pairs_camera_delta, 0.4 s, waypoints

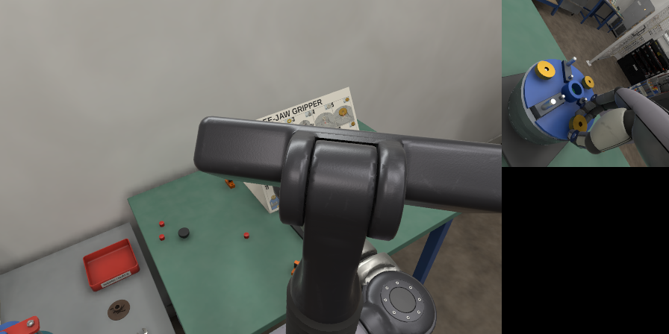R 173 100 1047, 6 77 64, 69 43 -58, 18, tips 13 24 104, 20 55 106, 5 56 105, -9 34 49. Base. Camera 1721, -5 -77 -64

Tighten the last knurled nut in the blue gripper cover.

position x=-1 y=+0 z=-1 rotation rx=-0.2 ry=+0.9 rz=+1.3 grip=-13 thumb thumb_x=+0 thumb_y=+0 thumb_z=+0 index index_x=+0 index_y=+0 index_z=+0 middle middle_x=+0 middle_y=+0 middle_z=-1 ring ring_x=+0 ring_y=+0 ring_z=-1 | base forward=+0 left=+0 turn_left=+0.0
